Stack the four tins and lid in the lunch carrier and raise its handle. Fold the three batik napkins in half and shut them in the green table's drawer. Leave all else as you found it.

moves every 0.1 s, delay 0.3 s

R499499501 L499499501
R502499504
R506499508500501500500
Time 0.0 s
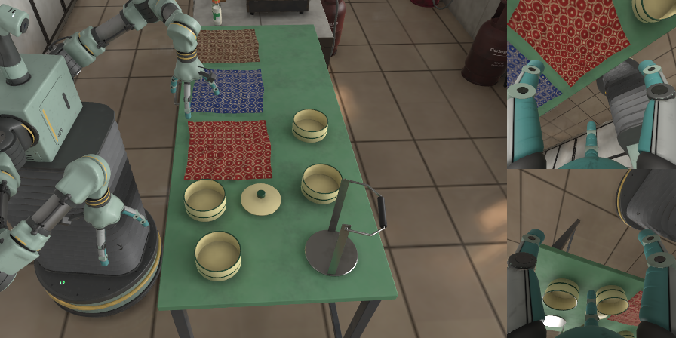C547 R412723398500600500506500600142t500418647i571541647m429541647e363690355 L454698511500600500494500400142t500582647i571459647m429459647e418650571

R513500515
R521501521500502500500e529498512 Le501501498
R528503528500503500500e538498517
R534503534e543497521
R537504537500504500500e547496526
R539504539500504499500
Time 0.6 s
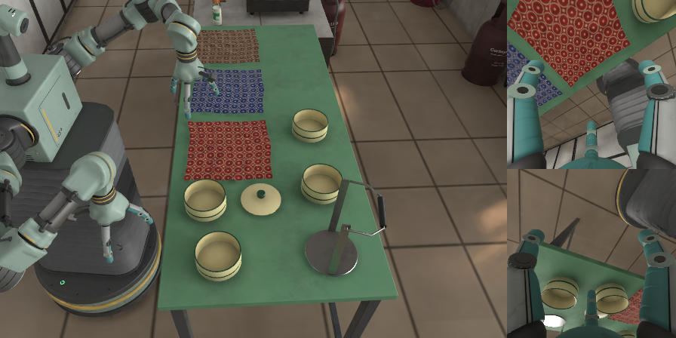C547 R417724402500600500507500600142t500418647i571541647m429541647e371689358 L454698510500600500494500400142t500582647i571459647m429459647e418650571

R539504539500504499500
R539503539500504499500
R539503539500504500500
R539504539500504500500
R540504539500503499500e539496538 Le501501498
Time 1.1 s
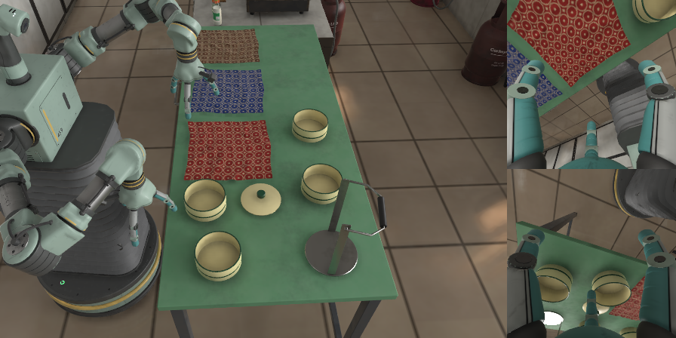C547 R432726417500600500513500599142t500418647i571541647m429541647e389689369 L454699511500600500494500400142t500582647i571459647m429459647e418649571

R540504539500503499500e536495539
R540504539500504499500
R539504539500504499500
R537504537500504499500
R534503534500503499500
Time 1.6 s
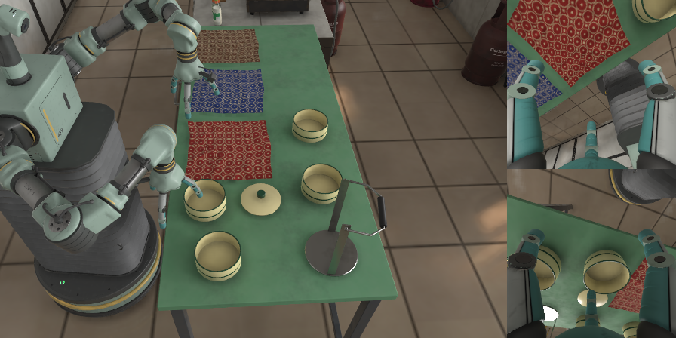C547 R449728432500600500517500598142t500418647i571541647m429541647e404687384 L454698511500600500494500400142t500582647i571459647m429459647e418649571

R528502528500503499500
R521501522
R513500514
R506499508
R502499503
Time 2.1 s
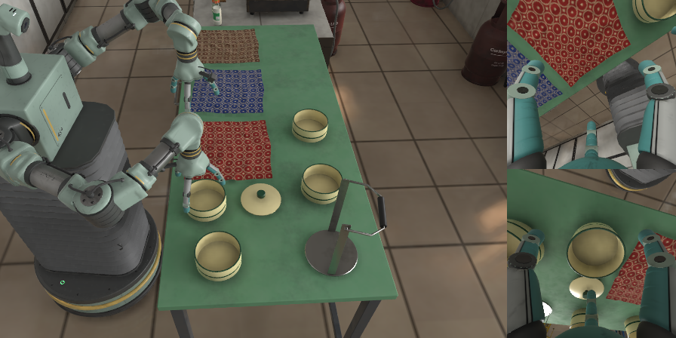C547 R463730446500600500522500597142t500418647i571541647m429541647e414687399 L454699511499600500494500400142t500582647i571459647m429459647e418649571

R500499501500500500500
hold
hold
hold
R498501500
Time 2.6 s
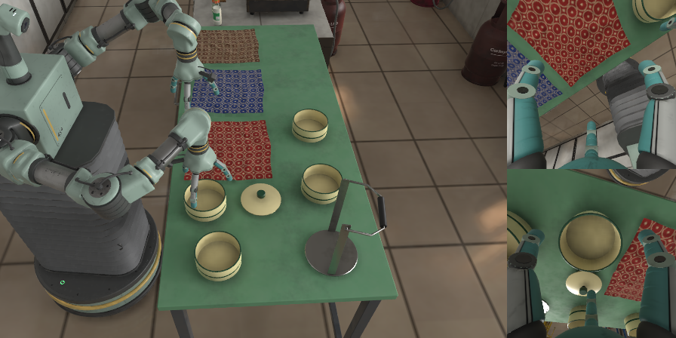C547 R466730448500600500523500597142t500418647i571541647m429541647e415687401 L454698511500600500494500400142t500582647i571459647m429459647e418649571

R498503500
R498506500
R499506500
R499507500
R499507500
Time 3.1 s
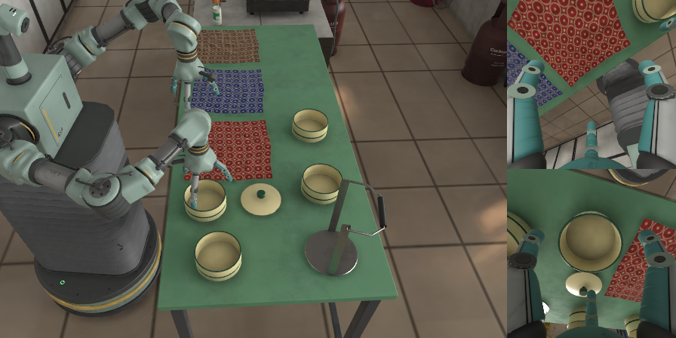C547 R466731448500600500523500597142t500418647i571541647m429541647e415688401 L454698511500600500494500400142t500582647i571459647m429459647e418649571

R499507500
R499506500
R499506500
R499506500
R499506500
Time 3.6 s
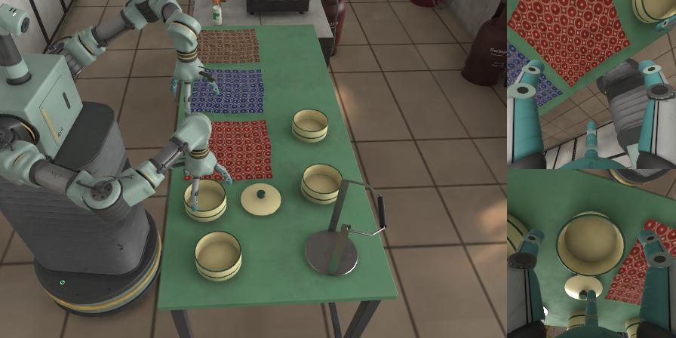C547 R466735448500600500523500597142t500418647i571541647m429541647e415690401 L454698511499600500494500400142t500582647i571459647m429459647e418649571

R499506500
R498507500
R498507500
R498507500
R499506500
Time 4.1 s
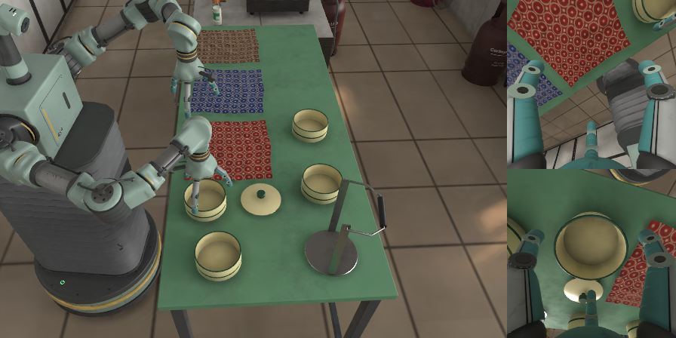C547 R466738448500600500523500597142t500418647i571541647m429541647e415692401 L454698511500600500494500400142t500582647i571459647m429459647e418649571

R499506500
R499506500
R499506500
R499506500
R499506500
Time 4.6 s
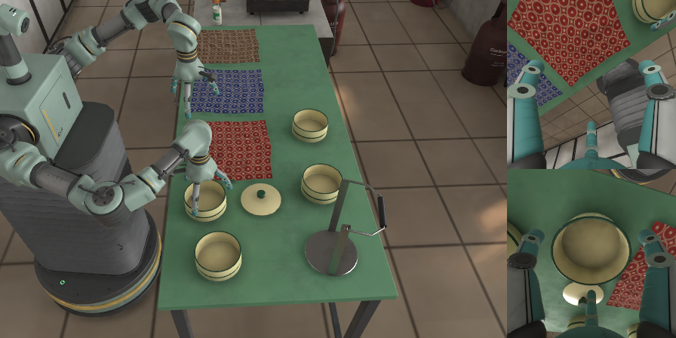C547 R466741448500600500523500597142t500418647i571541647m429541647e415694400 L454698511500600500494500400142t500582647i571459647m429459647e418649571

R499506500
R499507500
hold
R498503500
hold
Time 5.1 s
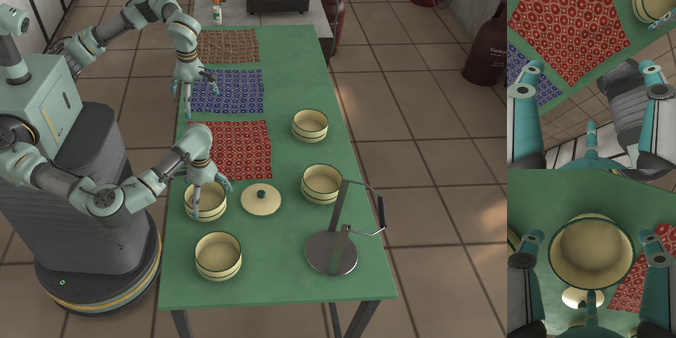C547 R466744448500600500523500597142t500418647i571541647m429541647e415696400 L454698511500600500494500400142t500582647i571459647m429459647e418649571

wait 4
R499498500
R498497501
hold
hold
hold
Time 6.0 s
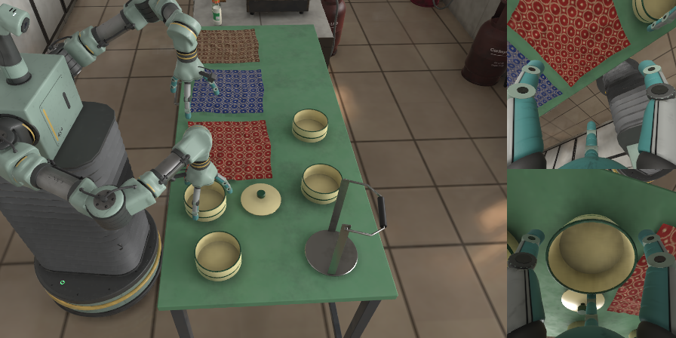C547 R465745448500600500523500597142t500418647i571541647m429541647e415697400 L454698511499600500494500400142t500582647i571459647m429459647e418649571

Rt500501500i499500500m501500500
Rt500509500i492496500m508496500
Rt500512500i490494500m510494500
Rt500511500i491494500m509494500
Rt500508500i497498500m498501500
Rt500499501i496498501m505497501
R499498500t500506503i486492503m516490503
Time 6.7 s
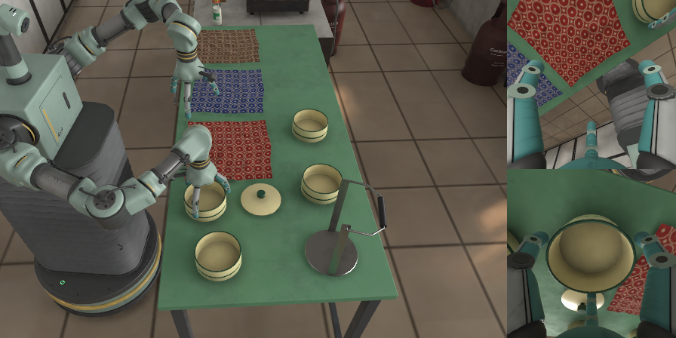C547 R465744448500600500523500597129t500428647i562536647m437537647e415697400 L454698511499600500494500400142t500582647i571459647m429459647e418649571

Rt500513503i476486502m528484502
Rt500517503i474486502m527485502
hold
Rt500517502i475488502
hold
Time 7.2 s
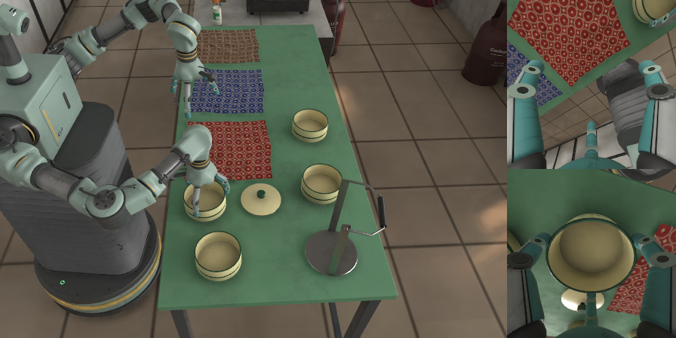C547 R465744448500600500523500597126t500429648i561534647m438536647e415697400 L454698511499600500494500400142t500582647i571459647m429459647e418649571

hold
L498498501
R499494500e501498502 L498494500e501497498
R499487500e501490502 L498486500e501490498
R499476500e501481502 L499477500e501481497
R499467500e501472502 L499468500e500473497
R498463501e502468503 L498465501e500470497
R498466501e502469503 L498468501e501471497
R499469501e501471503 L498470501e501473498
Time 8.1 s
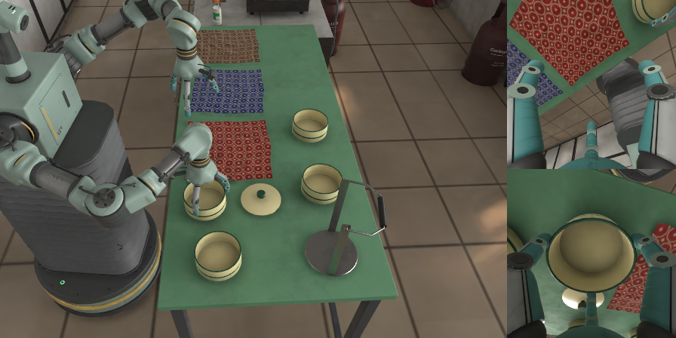C547 R465740448500600500523500597126t500429648i561534647m438536647e415692400 L454694511500600500494500400142t500582647i571459647m429459647e418644571

R499471500e501473503 L499472501e502474498
R499470500e501472503 L499471500e502473498
R499470500e501472503 L499471500e502473498
R499473500e501474503 L499474500e503475499
R499481501t500516502i474488501m526485502e501481503 L498482500e503482499
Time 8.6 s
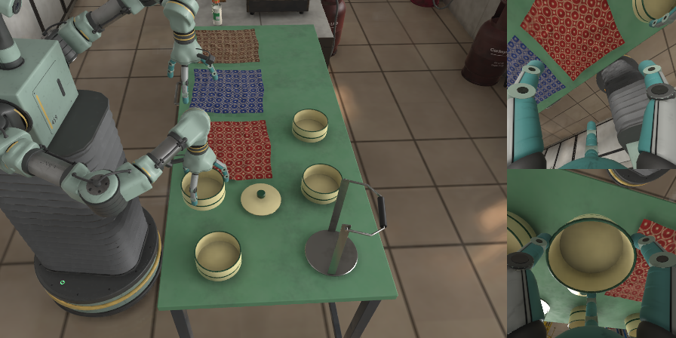C547 R465728448500600500523500597126t500429648i561534647m438536647e415679400 L454681511499600500494500400142t500582647i571459647m429459647e418632570

hold
hold
L499499501
hold
hold
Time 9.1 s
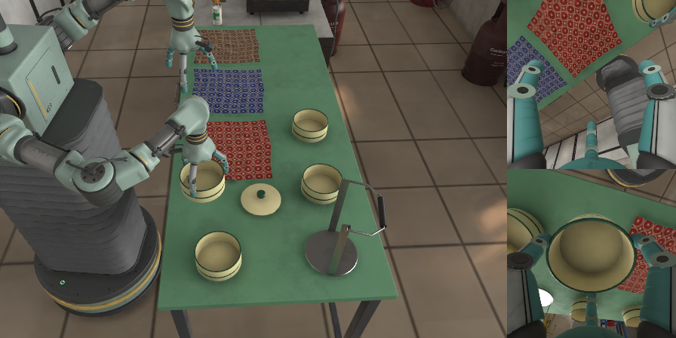C547 R465720448500600500523500597126t500429648i560535647m438536647e415672400 L454674511500600500494500400142t500582647i571459647m429459647e418625571

R498497500
R499497499
R502497496500501500500
R506497492500503500500
R512497486500505500500
R518497481500506500500
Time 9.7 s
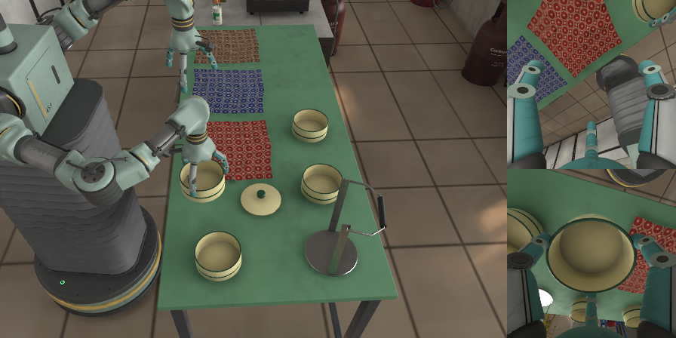C547 R465720448500600500523500597126t500429648i560535647m438535647e415672400 L454674511500600500494500400142t500582647i571459647m429459647e418625571

R524496475500507499500
R527496471500508499500
R527496471499509499500
R525496473499508500500
R520496479499507500500
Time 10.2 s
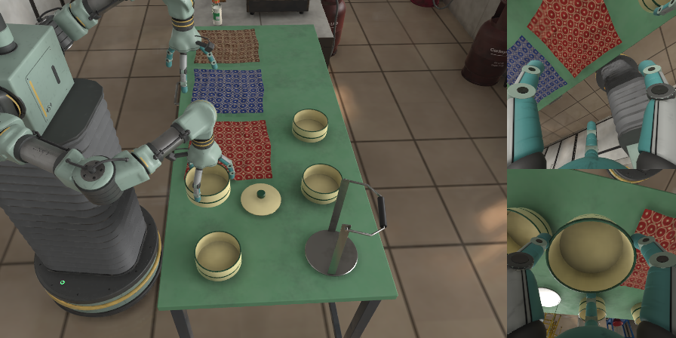C547 R472719441500600500530500595126t500429648i560535647m438535647e415670401 L454674511500600500494500400142t500582647i571459647m429459647e418625571

R515496484500505499500
R508497491500503499500
hold
Rt500515502i474488502m527485502
hold
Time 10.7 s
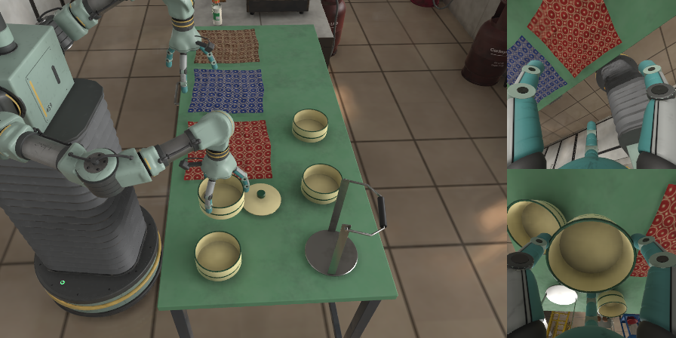C547 R482719431500600500540500592126t500429648i560535647m438535647e417668404 L454674511499600500494500400142t500582647i571459647m429459647e418625571

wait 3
R498498500
B500500501
R497498498 B500500502
R496497498500501500500 B501499503
R495497497 B501499504
R495498496 B501499505
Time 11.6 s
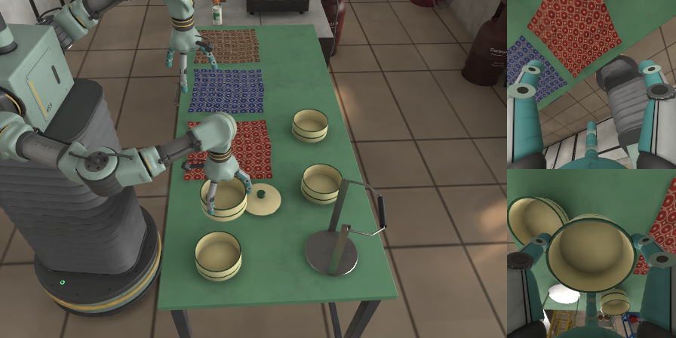C547 R482719431500600500540500592126t500429648i560535647m438535647e417668404 L454674511499600500494500400142t500582647i571459647m429459647e418625571

R494498494500502500500 B501499506
R493498494 B501498507
R493498493500502500500 B501498508
R492498492500502500500 B501498508
R492498491500502500500 B501498509
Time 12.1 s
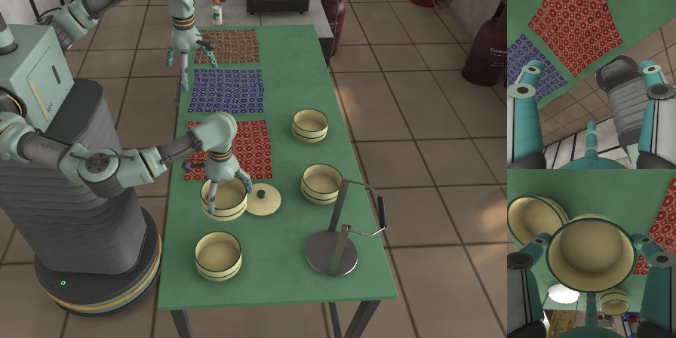C547 R483719431500600500540500592126t500429648i560535647m438535647e418668403 L454674512499600500496500400142t500582647i571459647m429459647e417625572

R491498490500502500500 B502498510
R491498489500503500500 B502498511
R490498489500503500500 B502498512
R490498488500503500500 B502498513
R488498487500503500500 B502497514
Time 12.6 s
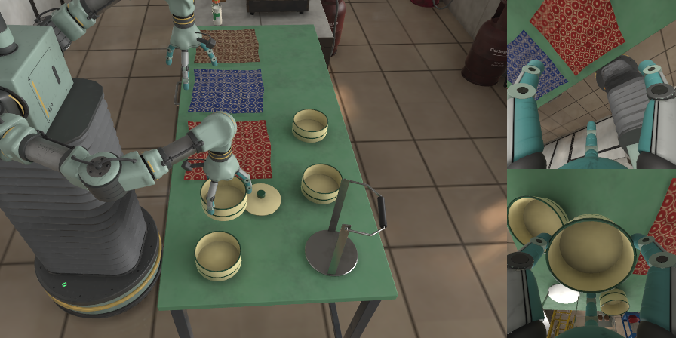C547 R483719431500600500539500592126t500429648i560535647m438535647e419669400 L454674515500600500499500400142t500582647i571459647m429459647e415625574

R488498485500503500500 B502497514
R487498485500504500500 B502497515
R486498483500504500500t499515502m528485502 B503497516
R486498484500504500500 B503496517
R486498483500504500500 B503496517
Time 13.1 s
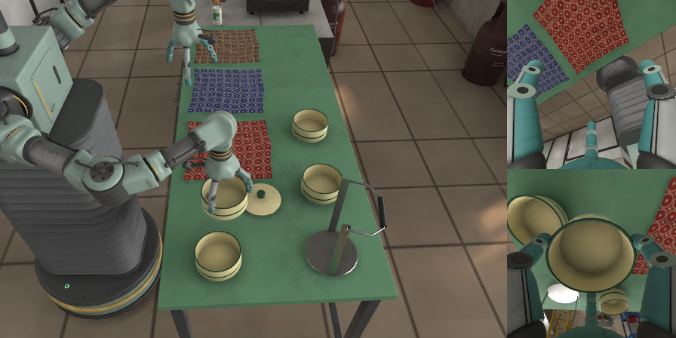C547 R483719432500600500539500592126t500429648i560535647m438535647e422670397 L454674520499600500504500400142t500582647i571459647m429459647e412625577

R486498482500504500500 B502497518
R485497481500505500500 B503497518
R484497481500505500500 B503496519
R483497481500505500500 B503495520
R484499479500505500500 B503496521
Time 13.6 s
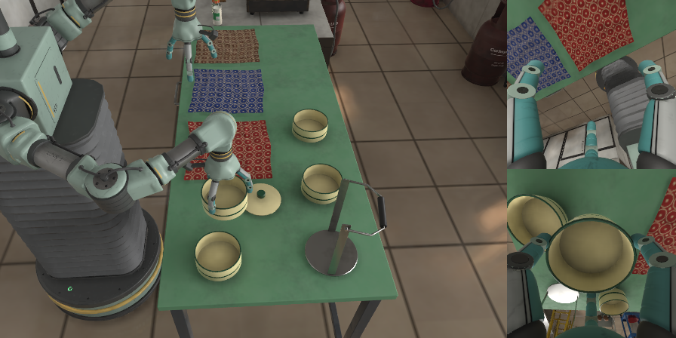C547 R483719432500600500539500592126t500429648i560535647m438535647e425670393 L454674526499600500510500401142t500582647i571459647m429459647e408625580

R483499478500505500500 B504496521
R482498478500505500500 B504496522
R482498479500505500500 B503495523
R481498477500506500500 B503495523
R481497476500506500500 B504495523
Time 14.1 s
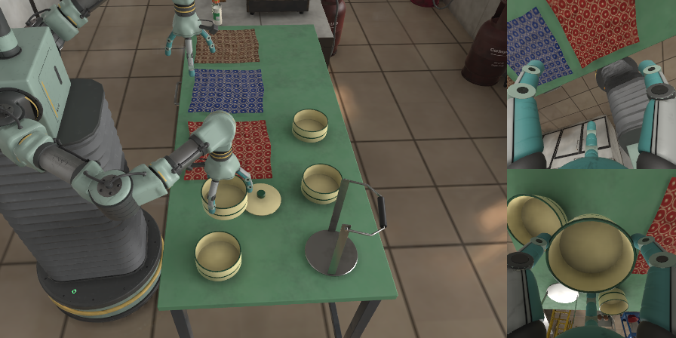C547 R483719432501600500539500592126t500429648i560535647m438535647e428671389 L453674532500600500517500401142t500582647i571459647m429459647e404625583

R481498475500506500500 B504495524
R481498476500506501500 B504495525
R480498476499506501500 B504495525
R479497475499506500500 B504495525
R480498474500506500500 B504495525
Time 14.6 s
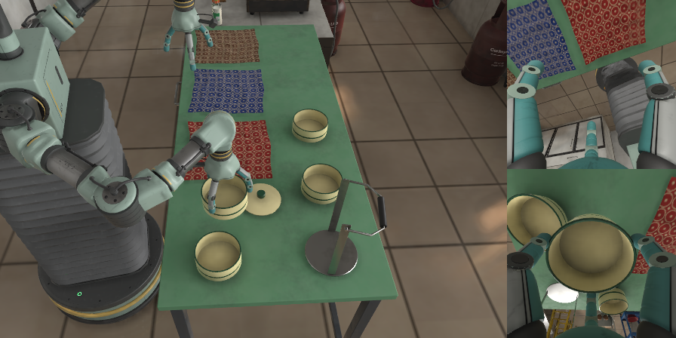C547 R483719432501600500539499592126t500429648i560535647m438535647e432672385 L451674540500600500525500403142t500582647i571459647m429459647e398625587

R479498473500506500500t499514502i473489502 B504495526
R479498473500506500500 B504495526
R479498473500507500500 B504495527
R479498473500507500500 B504494527
R478498473500507500500 B505494527
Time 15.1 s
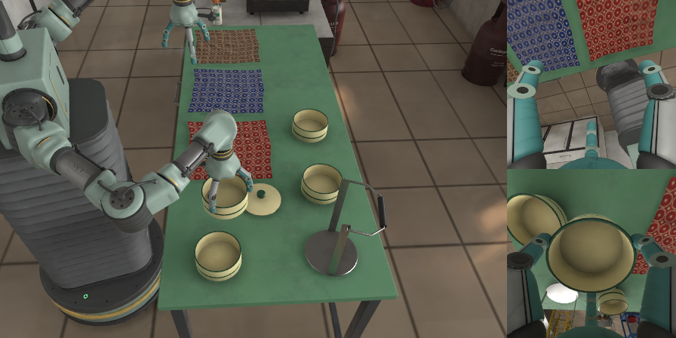C547 R483719433500600500539500592126t500429648i560535648m438535647e436672381 L448674549500600500534500406142t500582647i571459647m429459647e392625590

R478498472500506500500 B505494527
R478498472500507500500 B505495527
R478498472500507500500 B504495528
R477497472500507500500 B504494528
R477497472500506500500 B504494528
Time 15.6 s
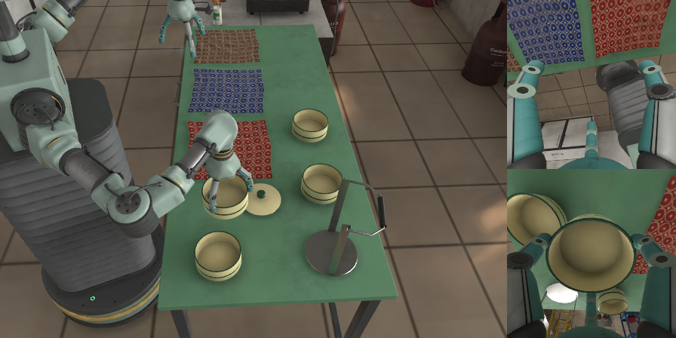C547 R483719433500600500539500592126t500429648i560535648m438535647e440672378 L445674556500600500542500409142t500582647i571459647m429459647e385625593

R478497471500506500500t499514502i473488501m529485502 B504494528
R479499471499507501500 B505495528
R478498472499507500500 B505494528
R478498472499507500500 B505494528
R478498472500507500500 B504494528
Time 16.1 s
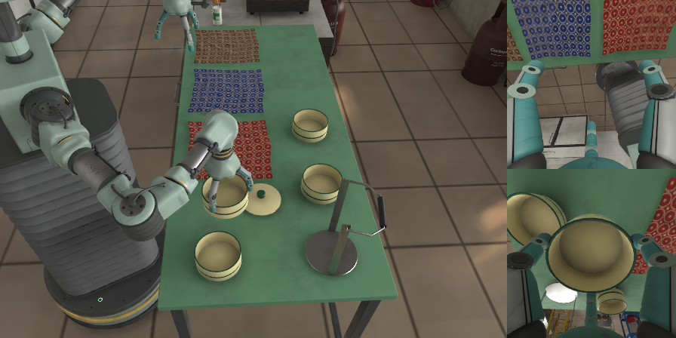C547 R483719433500600500538500592126t500429648i560535648m438535647e444670375 L441674565500600500550500414142t500582647i571459647m429459647e377625596

R478498470500507500500t499514502 B504495528
R477498471500507500500t499514502 B504495527
R477497471500506500500t499514502 B504495527
R478498472500506500500t499514502m530485502 B505494527
R479498472500507500500t499514502 B505494527
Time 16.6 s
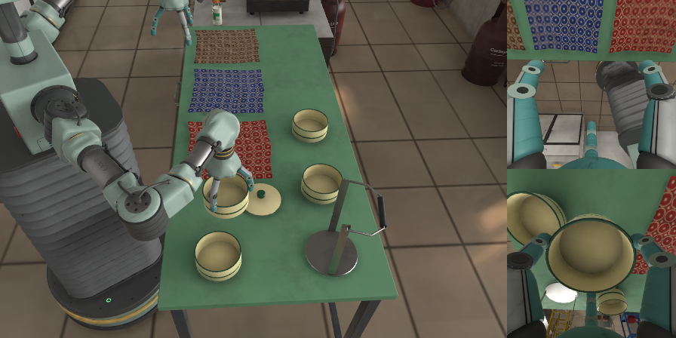C547 R484719433500600500539500592126t500429648i560535648m438535647e446665374 L436674573499600500558500419142t500582647i571459647m429459647e369625597

R479498472500507500500t499514502 B504494527
R479498472500507500500t499514502 B504495527
R478497473500506500500t499514502 B504495527
R478497473500506500500t499514502 B504495526
R480498474500506500500t499514502 B504495525
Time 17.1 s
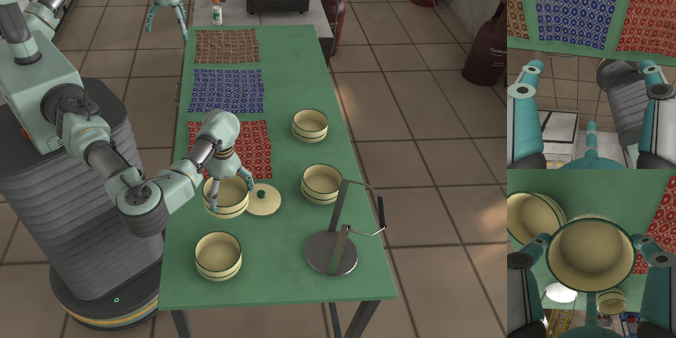C547 R484719433500600500539500592126t500429648i560535648m438535647e448659373 L430674580499600500566500425142t500582647i571459647m429459647e362625598

R480498473500506500500t499514501e471485484 B504495525
R480498474500506500500t499514501 B504495525
R481498474500506500500t498514502i474488501 B504495525
R480498475500506500500t498514502 B504495524
R481498475500506500500t498514502 B504495523
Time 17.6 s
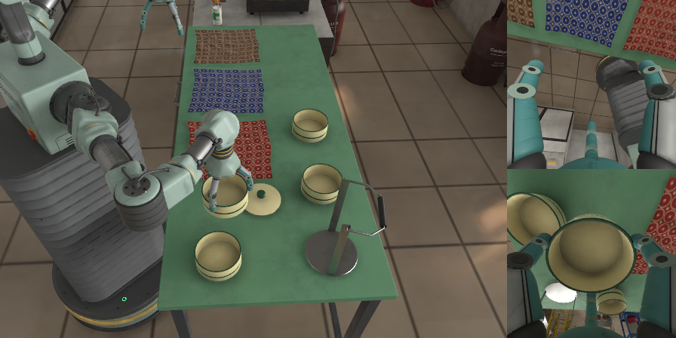C547 R483719434500600500538500592126t500428647i560534648m438535647e448654373 L423674587500600500573500431142t500582647i571459647m429459647e354625598

R481498476500506500500t498514502 B503495523
R482498476500506500500t498514502 B504495522
R482498477500505500500t498514502 B503496522
R483498478500505500500t498514502 B504496521
R483498479500505500500t498514502 B503496521
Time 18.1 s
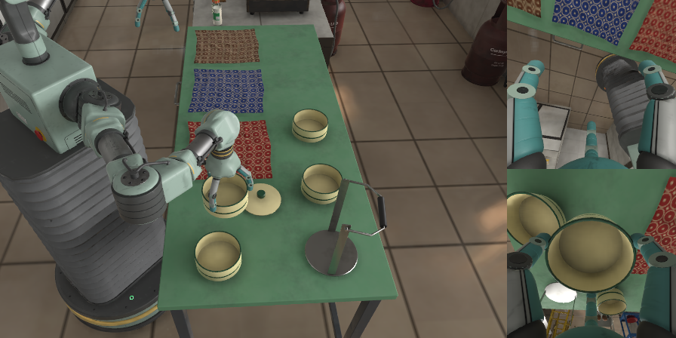C547 R483719434500600500538500592126t500428647i561534648m438535647e447650374 L418674591500600500578500437142t500582647i571459647m429459647e348625598

R483498479499505500500t498514502 B503495520
R485498479500505500500t498514502 B503496519
R485498479500505500500t498514502 B503496519
R485498480500505500500t498514502 B503497518
R485498482500504500500t498514502 B503496517
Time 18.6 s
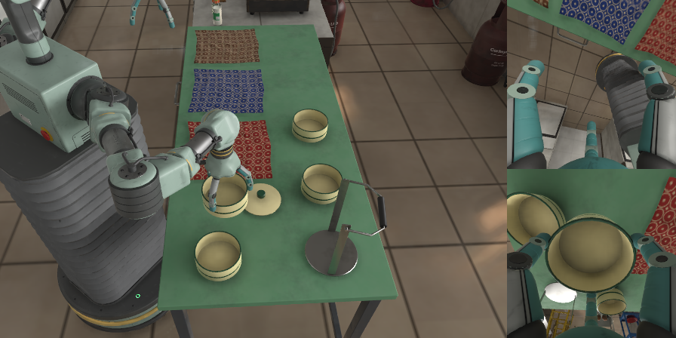C547 R483719434500600500538500592126t500428647i561534648m438535647e446647375 L412674596500600500582500443142t500582647i571459647m429459647e342625597

R486498482500504500500t498514502 B503497516
R487498483500504500500t498514502 B502497516
R488498484500504500500t498514502i474489501m530484502 B502497516
R487498485t498514502 B502497514
R489498485500503500500t498514502 B502497513
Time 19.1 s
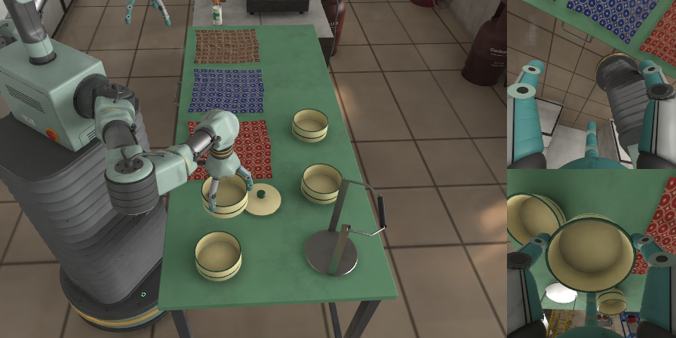C547 R483719434500600500539500592126t500428647i561534648m438535647e444646376 L407674599500600500586500448142t500582647i571459647m429459647e337625596

R490498486500503500500t498514502 B502497512
R490498487500503500500t498514502e484501495 B502497512
R491498488500503500500t498514502e485502495 B502498511
R491498489t498514502 B502498511
R491498489500503500500t498514502 B502498510
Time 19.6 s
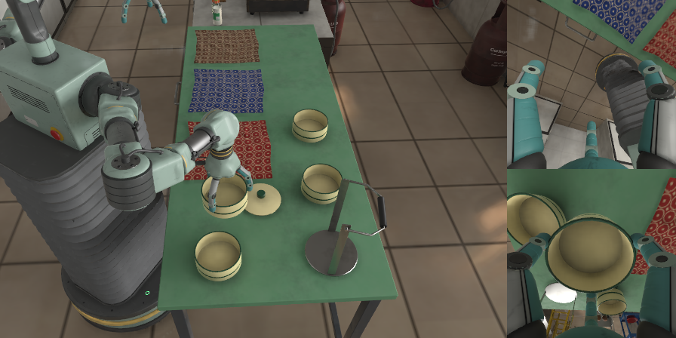C547 R483718433500600500539500592126t500428647i560534648m438535647e443645377 L404674601500600500588500452142t500582647i571459647m429459647e334625595

R492498491t498514502 B501498509
R493498491500502500500t498514502 B501499507
R494498492t498514502 B501499506
R494498493500501500500t498514502 B501499505
R495498495500501500500t498514502 B500499505
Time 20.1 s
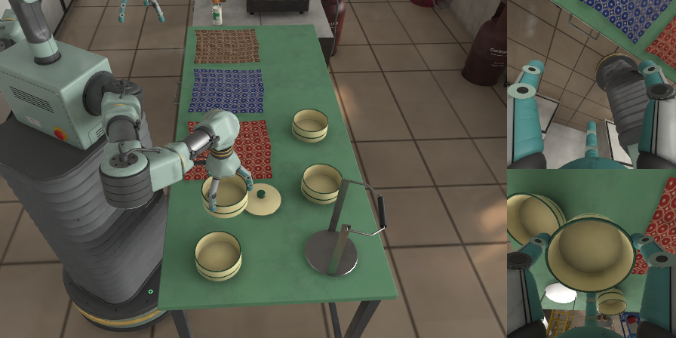C547 R483719434500600500539500592126t500428647i560534648m438535647e441645378 L401674603500600500589500455142t500582647i571459647m429459647e331625594

R496498496t498514502 B500499504
R497498496500501499500t498514502 B501499503
R497498497t498514502 B501499502
R498499498t498514502
Rt498514502
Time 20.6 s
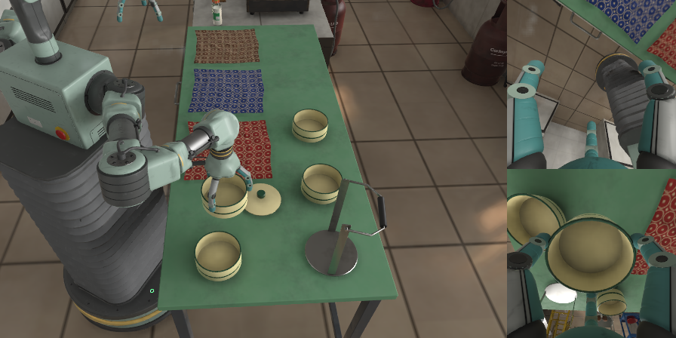C547 R483718433500600500538500592126t500428647i560534648m438535647e440645379 L399674603500600500590500456142t500582647i571459647m429459647e330625593

Rt498514502
R498498499t498514502
Rt498514502
Rt498514502
Rt498514502
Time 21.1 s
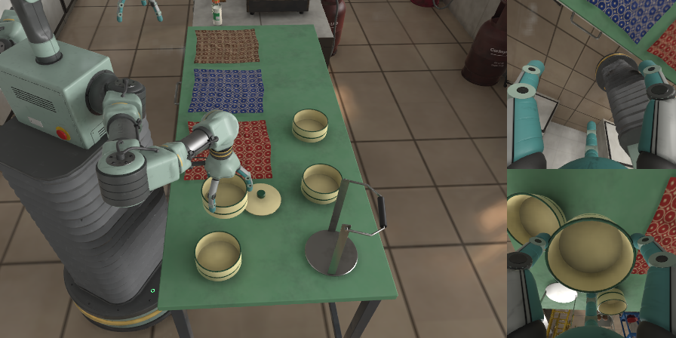C547 R483719433501600500539500592126t500428647i560534648m438535647e440645379 L399674603500600500590500457142t500582647i571459647m429459647e330625593

Rt498514502
Rt498514502
Rt498514502
Rt498514502
Rt498514502
Rt498514502
Rt498514502
R501499498t498514502
R504500496500501500500t498514502m529484502
R511503491500503500500t498514502
R518505487500504500500t498514502
R525508482500506500500t498514503i474490502m530485502
R530510478500507500500t498514503
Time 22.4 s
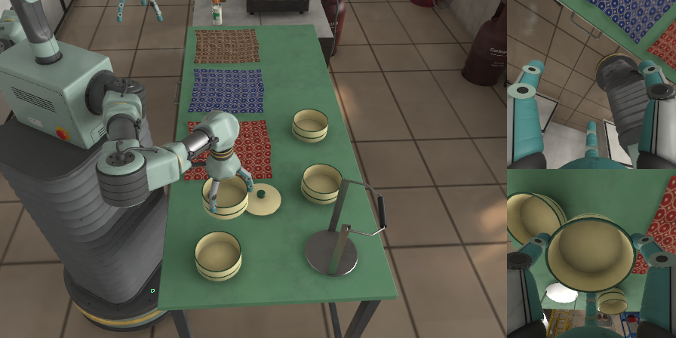C547 R484719432500600500539500592126t500428647i560534648m438535647e440645379 L399674603500600500590500457142t500582647i571459647m429459647e330625593

R534512476500508500500t498514503
R536513475500508500500t498514502
R538513475500508500500t498514502
R538513476500508500500t498514502e523512506
R539514478499507499500t498514502e524515506
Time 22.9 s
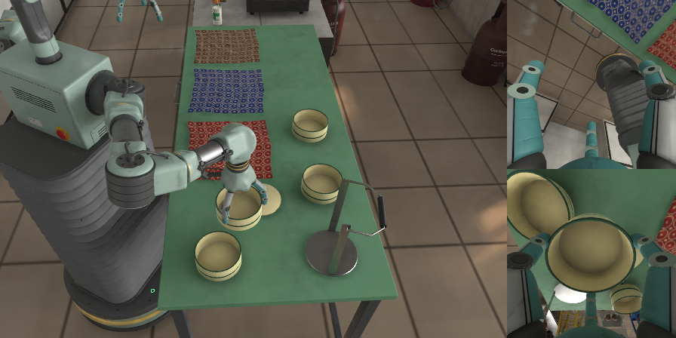C547 R498725423500600500549500587126t500428648i560534648m438535647e445647380 L399674603500600500590500457142t500582647i571459647m429459647e330625593

R540514481499506499500t498514502e527515508
R541515483499505499500t498514502
R541515485500504499500t498514502
R540516487500503499500t498514502
R536514489500503499500t498514502
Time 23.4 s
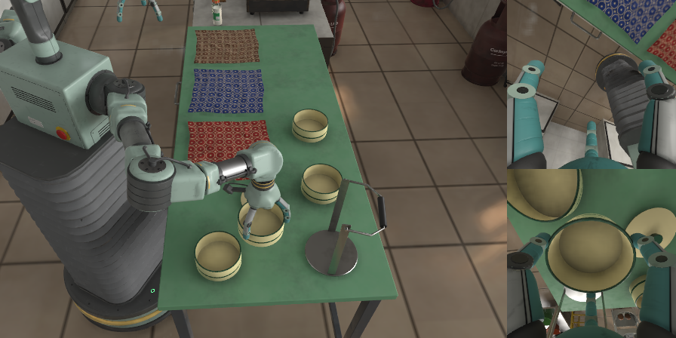C547 R513730416500600500556500583126t500428648i560534648m438535647e454652382 L399674603500600500590500457142t500582647i571459647m429459647e330625593

R531512490t498514502
R524508492500502500500t498514502
R516505494500502500500t498514502
R508502497t498514502
Rt498514502
